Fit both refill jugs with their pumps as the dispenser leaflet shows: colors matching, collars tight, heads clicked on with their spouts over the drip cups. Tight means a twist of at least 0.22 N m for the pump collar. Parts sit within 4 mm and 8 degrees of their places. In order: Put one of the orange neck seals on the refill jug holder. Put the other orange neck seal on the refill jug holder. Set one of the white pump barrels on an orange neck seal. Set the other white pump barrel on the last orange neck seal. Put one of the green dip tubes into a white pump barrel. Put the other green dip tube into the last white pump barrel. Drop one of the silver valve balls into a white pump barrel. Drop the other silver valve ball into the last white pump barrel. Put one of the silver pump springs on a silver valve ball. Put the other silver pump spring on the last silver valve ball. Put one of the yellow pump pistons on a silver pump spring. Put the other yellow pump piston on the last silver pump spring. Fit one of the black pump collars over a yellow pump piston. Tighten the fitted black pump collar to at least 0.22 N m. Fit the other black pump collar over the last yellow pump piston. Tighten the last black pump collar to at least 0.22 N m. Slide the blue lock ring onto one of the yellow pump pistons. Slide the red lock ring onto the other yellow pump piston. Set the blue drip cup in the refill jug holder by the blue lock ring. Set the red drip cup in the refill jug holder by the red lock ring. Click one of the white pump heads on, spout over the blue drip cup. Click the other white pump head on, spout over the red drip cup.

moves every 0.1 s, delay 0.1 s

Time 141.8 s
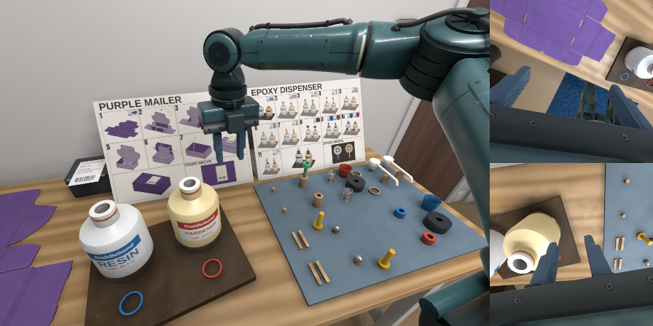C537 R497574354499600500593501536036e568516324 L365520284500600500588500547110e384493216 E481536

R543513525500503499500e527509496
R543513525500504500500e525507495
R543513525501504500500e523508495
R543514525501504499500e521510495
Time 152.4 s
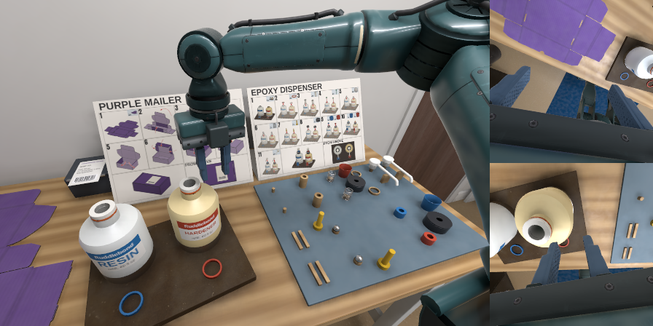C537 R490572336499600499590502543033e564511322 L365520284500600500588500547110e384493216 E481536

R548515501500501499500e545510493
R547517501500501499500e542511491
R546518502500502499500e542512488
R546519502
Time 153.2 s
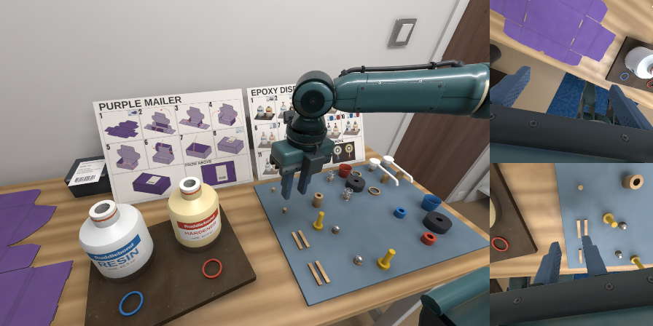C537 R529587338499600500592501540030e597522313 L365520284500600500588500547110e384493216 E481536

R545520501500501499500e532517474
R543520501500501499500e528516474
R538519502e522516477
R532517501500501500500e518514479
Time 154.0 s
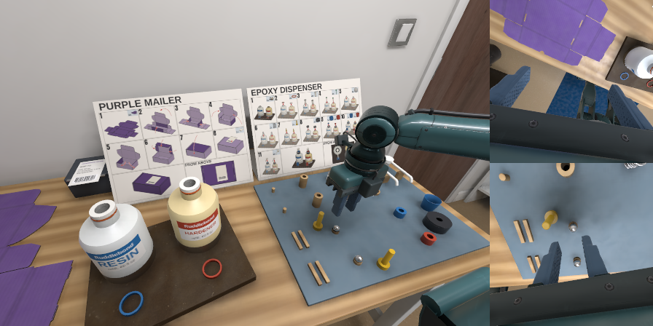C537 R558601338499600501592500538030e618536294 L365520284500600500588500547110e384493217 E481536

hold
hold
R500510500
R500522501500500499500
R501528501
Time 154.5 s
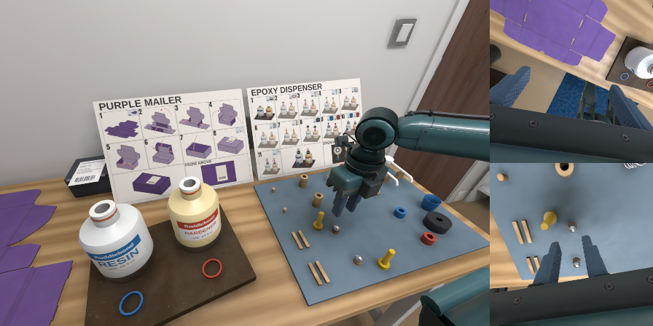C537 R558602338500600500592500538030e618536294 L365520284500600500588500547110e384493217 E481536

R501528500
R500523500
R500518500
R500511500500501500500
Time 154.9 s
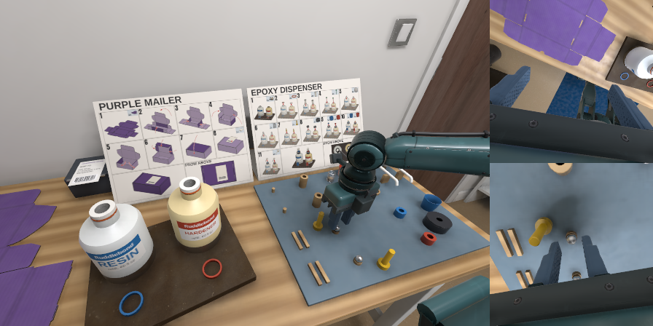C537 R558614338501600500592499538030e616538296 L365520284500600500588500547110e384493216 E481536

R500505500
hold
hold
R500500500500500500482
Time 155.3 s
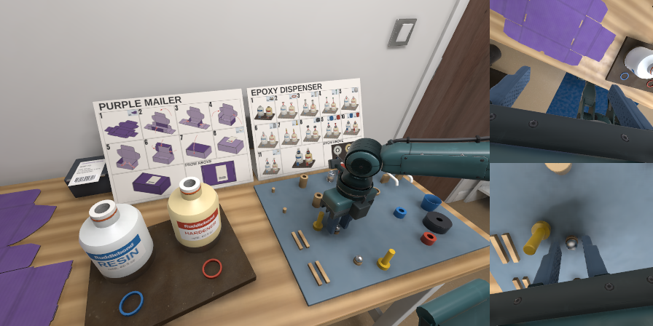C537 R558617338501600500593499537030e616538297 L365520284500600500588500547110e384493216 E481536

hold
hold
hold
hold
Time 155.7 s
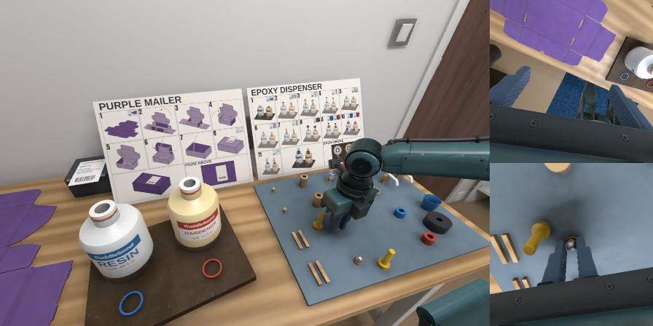C537 R558617338501600500593499537015e616538297 L365520284500600500588500547110e384493216 E481536

hold
R498487499
R495473498500499500500
R488465494
R480461490500498500500
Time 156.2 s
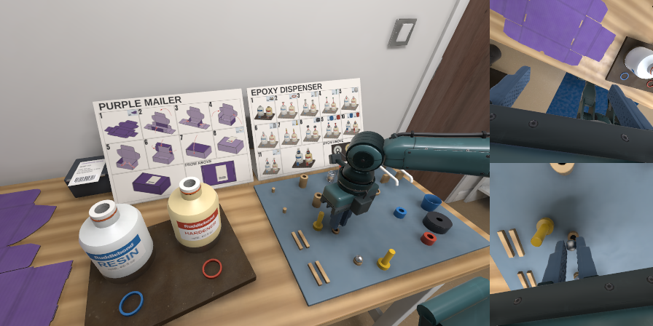C537 R557609338501600501592499538015e616537296 L365520284500600500588500547110e384493217 E481536

R474459488
R471459487500498500500
R466464485
R462470484499498500500
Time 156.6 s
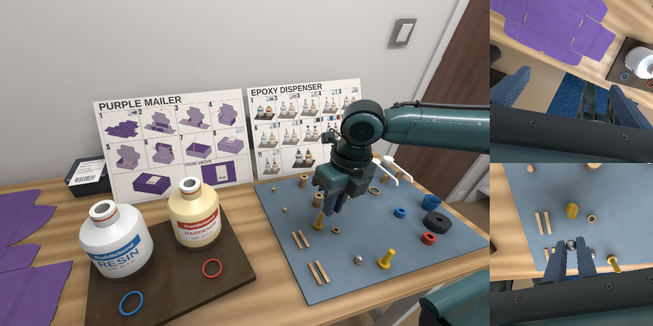C537 R547594333500600501592499540015e613533300 L365520284500600500588500547110e384493217 E481536

R457476484499498500500
R454482484499498501500e466477525
R452485485500498501500
R451485486500498501500
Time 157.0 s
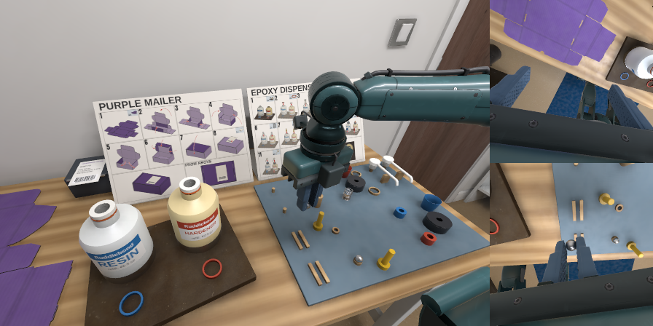C537 R528583326500600500590500543015e601523310 L365520284500600500588500547110e384493216 E481536

R450486487
R450486488499498501500e452481517
R450486490e451482513
R450486492500498500500e451484510
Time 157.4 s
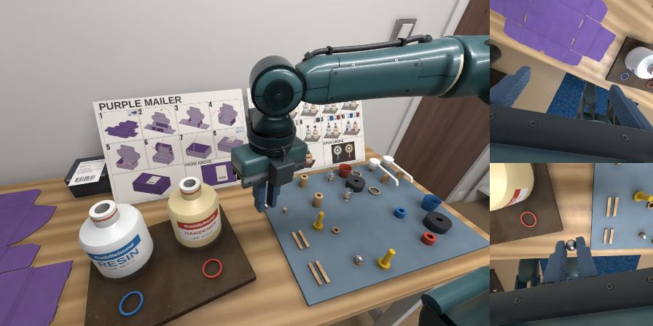C537 R507576320500600500589500545015e581515319 L365520284500600500588500547110e384493216 E481536

R450486493500497501500
R450486494
R450486496500498501500
R449486498500498500500
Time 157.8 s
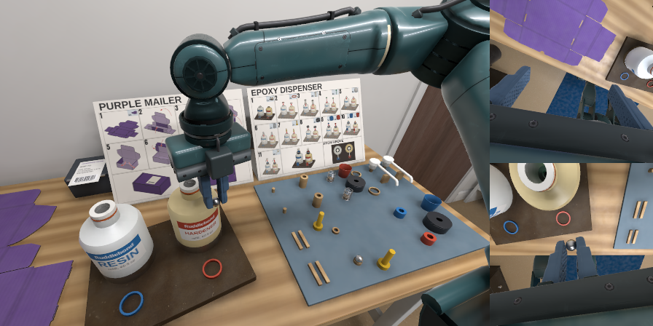C537 R485570317499600500588501548015e559509322 L365520284500600500588500547110e384493216 E481536

R448487499500498501500e450494494
R448489500500498501500e451496491
R449493502500498501500e451501489
R450499503500498501500
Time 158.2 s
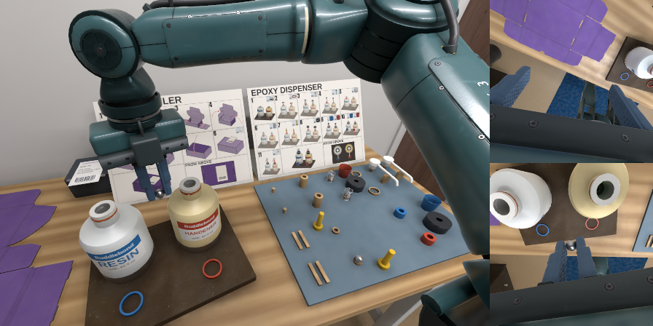C537 R462564317499600499586501550015e537507320 L365520284500600500588500547110e384493216 E481536

R454507505
R460513505
R469516505
R478514504
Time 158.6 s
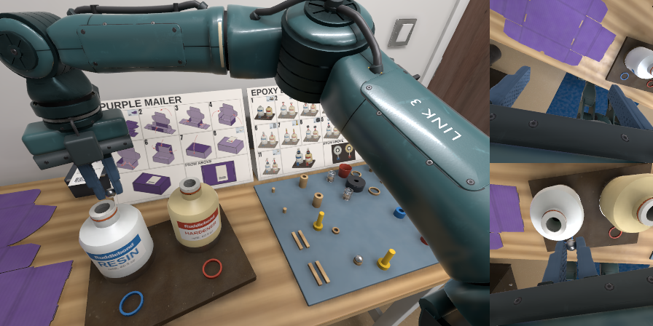C537 R442566318499600499585501552015e517512315 L365520284500600500588500547110e384493216 E481536

R489508503
hold
R500500501
hold
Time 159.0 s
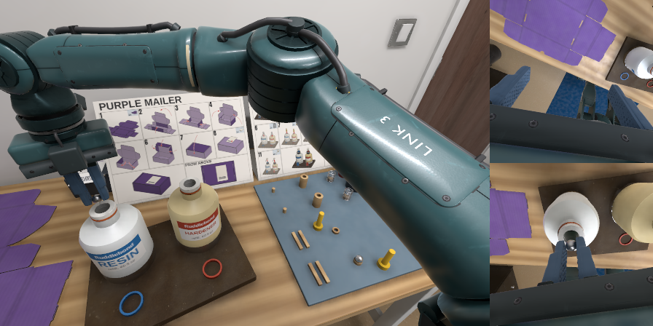C537 R436570319499600499585502552015e511516312 L365520284500600500588500547110e384493216 E481536

hold
R500502500
R500504500
R500506500
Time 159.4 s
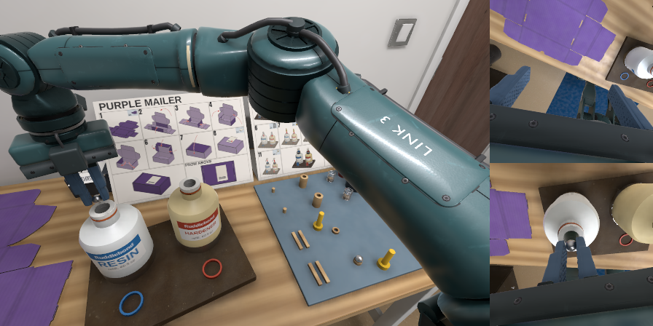C537 R436571319498600500585502552015e511516313 L365520284500600500588500547110e384493217 E481536

R500506501
R500506500
R500505500
R500505500
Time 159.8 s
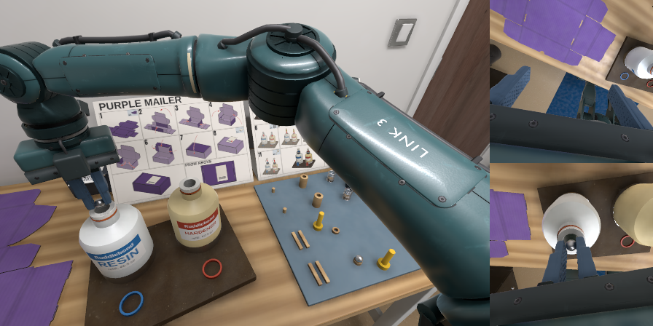C537 R436574319498600500585502552015e511517313 L365520284500600500588500547110e384493216 E481536

R500505500
R500503500
hold
hold
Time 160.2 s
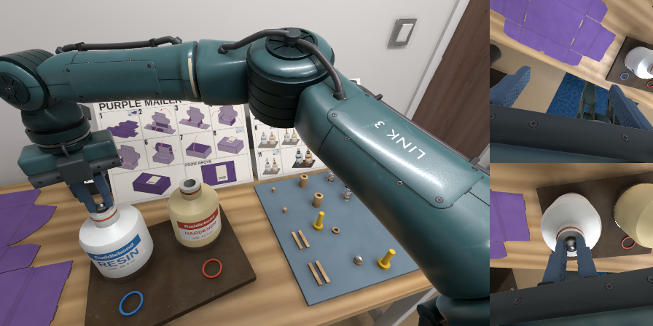C537 R436575319498600500585502552015e511518313 L365520284500600500588500547110e384493216 E481536

R500500500500499500511
hold
R500500500500500500500
hold
R503494501e503493499
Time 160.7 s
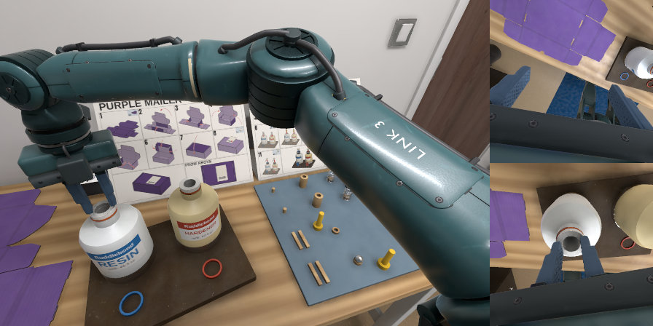C537 R436575319499600500585501553026e511518313 L365520284500600500588500547110e384493216 E481536

R509484502500501500500
R521482505500502500500
R537489510500502500500
R548496513500503500500e548489518
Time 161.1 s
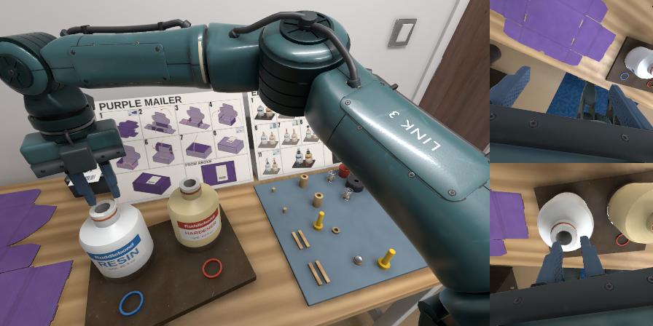C537 R442569321498600500586502551026e521513317 L365520284500600500588500547110e384493217 E481536

R553498512500503500500e552490515
R554500510500504499500e553494512
R555502509500504499500e552497509
R555504508499503499503e553498505
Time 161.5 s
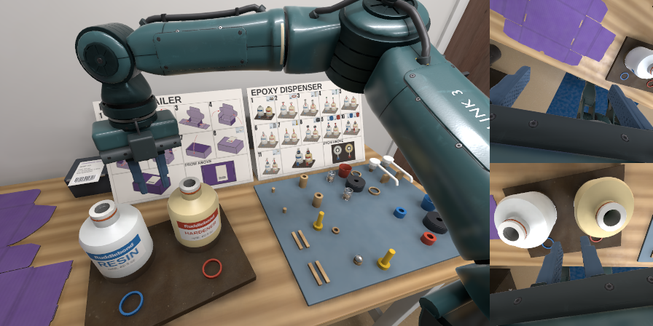C537 R462569325498600500588502547026e538510322 L365520284500600500588500547110e384493217 E481536

R555506507499503499500
R554509505500504499500
R553514503500504499500
R553517501500503499500
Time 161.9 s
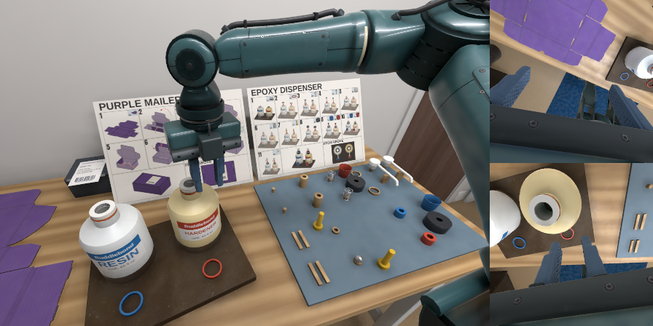C537 R489572328498600500591501542029e567512322 L365520284500600500588500547110e384493216 E481536

R552520501500503499500e548511490
R550522499500504499500
R549523497500504499500
R550524496500503499500
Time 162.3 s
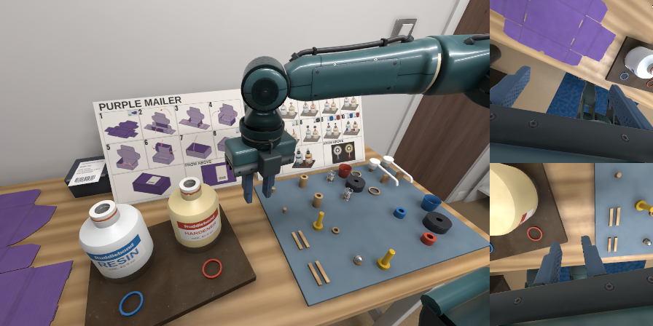C537 R509580328499600501593501538029e583517319 L365520284500600500588500547110e384493216 E481536

R550524495500503499500
R549524494500504499500
R548523493500504499500
R548524491500503499500
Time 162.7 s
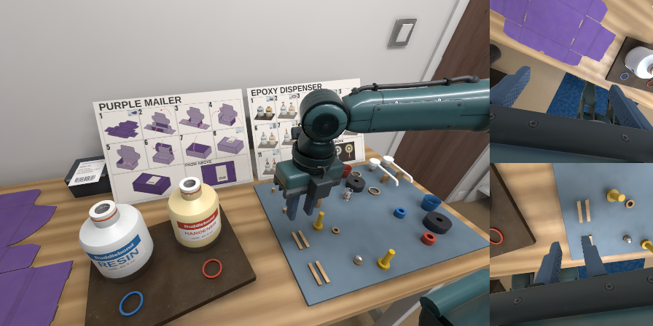C537 R531591326499600501595500533029e603527309 L365520284500600500588500547110e384493216 E481536

R548525490500503500500
R546524490500503500500
R541522489
R534519490500501499500
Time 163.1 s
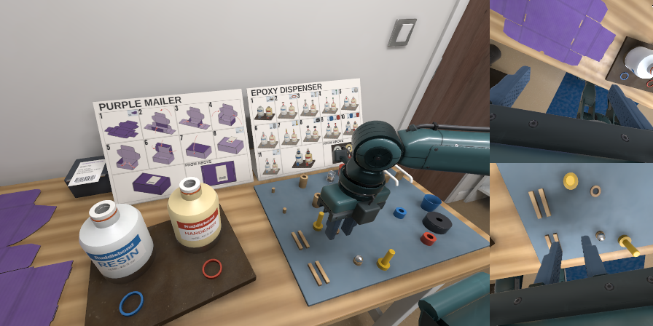C537 R551601322499600501596500528029e620538291 L365520284500600500588500547110e384493216 E481536

R527516492
R518511495
hold
hold
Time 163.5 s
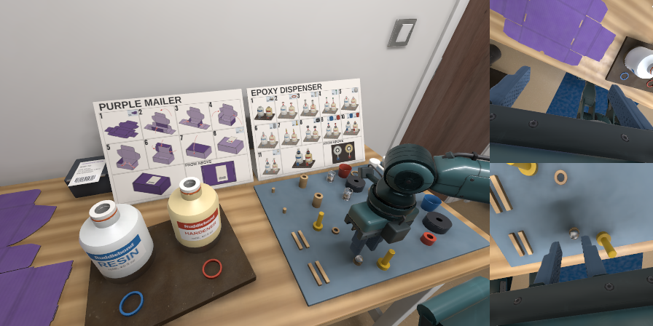C537 R564608318500600501596500527029e626545277 L365520284500600500588500547110e384493216 E481536

hold
hold
R501509501500496500500
R502519501500492500500
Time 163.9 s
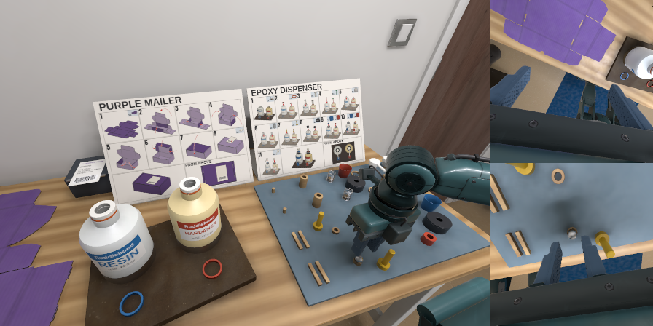C537 R564608318500600501596500527029e626545277 L365520284500600500588500547110e384493216 E481536

R501520500500494500500
R500515501
R500510500
R500505500
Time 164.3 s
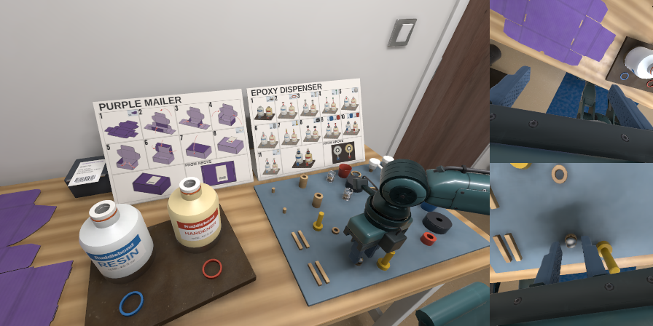C537 R564616318500600501594499535029e626544279 L365520284500600500588500547110e384493216 E481536

hold
hold
R500500500500500500484
hold
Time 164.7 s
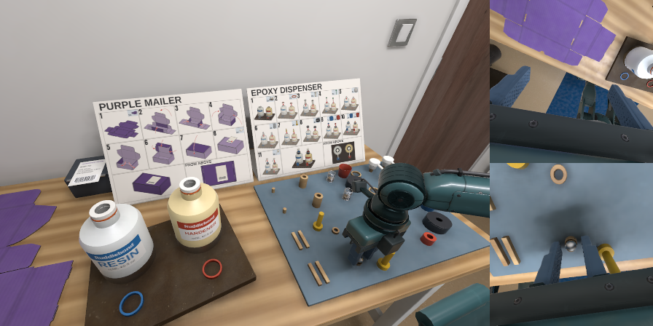C537 R564617318500600501594499535027e626544279 L365520284500600500588500547110e384493216 E481536

R500501500
hold
hold
R500501500500500500497
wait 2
R497489500
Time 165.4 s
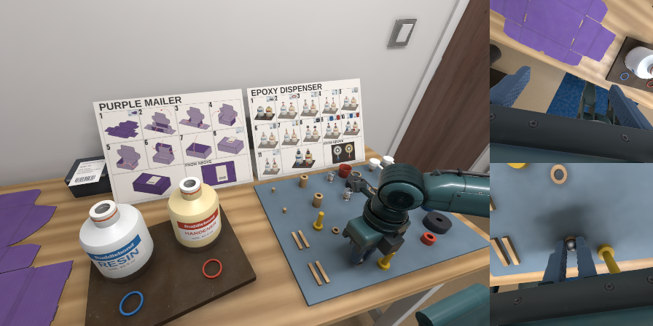C537 R564617318500600501594499534015e626544279 L365520284500600500588500547110e384493216 E481536

R492477501
R479473504499499500500
R467474506499498500500
R461474508
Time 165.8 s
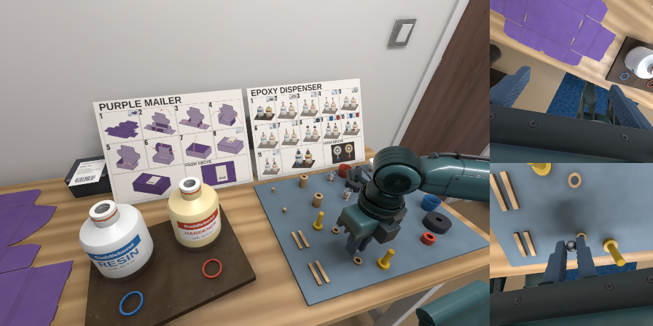C537 R558608320500600500594500535015e624543283 L365520284500600500588500547110e384493217 E481536

R458474508500499500500e474477542
R456474508500498500500
R456475508500498500500
R456476508499498500500
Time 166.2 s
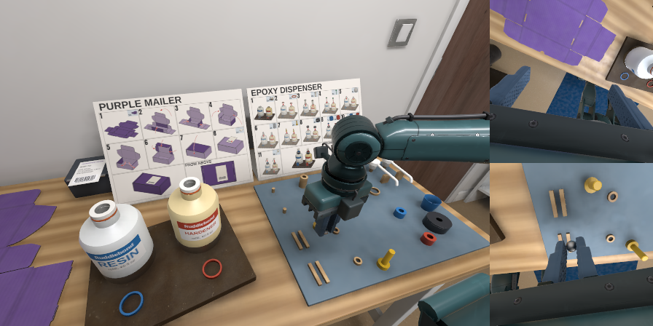C537 R537595323501600500592499538015e608531305 L365520284500600500588500547110e384493216 E481536

R456476508
R456476508500498501500e460478525
R456476508500498501500
R456476508500498501500
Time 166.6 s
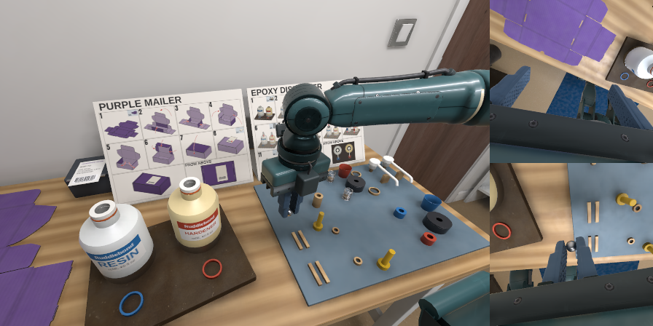C537 R520586327501600500592500540015e595524315 L365520284500600500588500547110e384493216 E481536

R455476509
R455477509500498500500
R455479508e455486510
R454482508500498500500e455487507
